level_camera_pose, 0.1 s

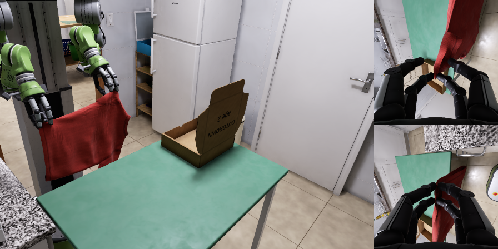R -474 507 870, 41 83 -38, -61 56 56, 0, tips 18 -5 147, 18 11 147, -18 8 147, -18 -9 147. L -281 451 1079, 52 76 -38, -54 64 54, 47, tips 19 31 146, 18 -31 147, -18 -9 148, -18 9 147. Base. Camera 747, 4 48 88, 100 -7 0
R382627468541583462439556556000t500500500i500500500m500500500r500500500 L430613520552576462446564554047t500500500i500500500m500500500r500500500 B500500500

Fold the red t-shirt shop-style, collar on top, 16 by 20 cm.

R381631467540584463438554557000t500518490i500475487m500475486r500526485 L430617519550577462445563555047m500508497r500493497
